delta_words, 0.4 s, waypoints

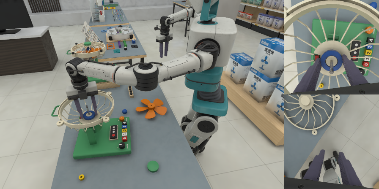R 159 544 1285, 0 100 0, 80 0 60, 38. L -278 564 624, 0 100 0, 94 0 33, 57. Base. Camera 756, -1 59 81, 100 2 0

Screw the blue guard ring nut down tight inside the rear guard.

R right 0 tipaway 0 L away 1 cw 54 close 10 B500500500
